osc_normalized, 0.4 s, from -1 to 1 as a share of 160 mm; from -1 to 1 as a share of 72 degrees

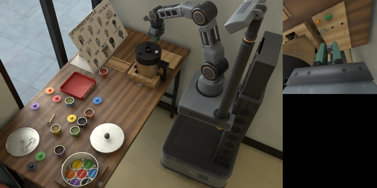R 465 -142 161, 1 0 -100, -25 -97 0, 16. Base. Camera -59 1211 1420, 26 -57 -78, -91 -42 0

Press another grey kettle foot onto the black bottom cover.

[0.023, 0.315, 0.486, 0.000, 0.000, 0.000, 0.99, 0.000, 0.000, 0.000]
